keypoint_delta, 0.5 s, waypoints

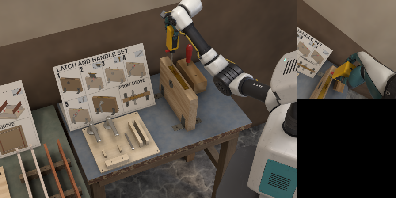R 101 1117 1500, -2 100 0, -38 -1 93, 35, tips 16 22 124, 24 72 125, 6 72 125, -11 43 56, -22 41 51. Base. Camera 1498, 0 71 71, 100 0 0

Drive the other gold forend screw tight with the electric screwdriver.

R499500501495500513506501484t505540484i498480494m500480493r500500500l501500501 B500500500
